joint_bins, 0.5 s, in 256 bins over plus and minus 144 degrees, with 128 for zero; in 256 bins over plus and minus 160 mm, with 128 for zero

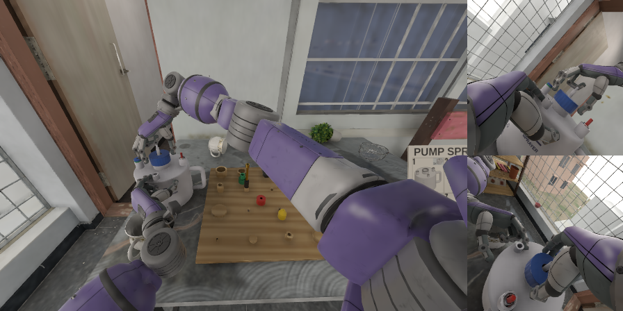R joints 127 32 -73 36 112 -89 -69, 664 -239 178, 0 0 -100, 24 97 0, 70, tips 15 4 124, 24 89 125, 6 89 125, -10 40 66. L joints 85 2 -80 91 -38 -66 159, 594 -200 133, 61 -78 -13, -79 -58 -20, 41, tips 15 -8 125, 15 -86 125, 6 -44 75, -10 -40 66. Torso joints 287. Base. Head -48 31. Camera 182 -67 442, 58 -64 -51, -74 -67 0

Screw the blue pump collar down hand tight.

128 128 128 129 128 128 129 118 128 135 128 128 123 128 128 123 128 128 128 128 128 128 128 128 128 128 128 106 128 128 128 128 128 128 128 128 128 128 128 128 128 128 128 128 128 128
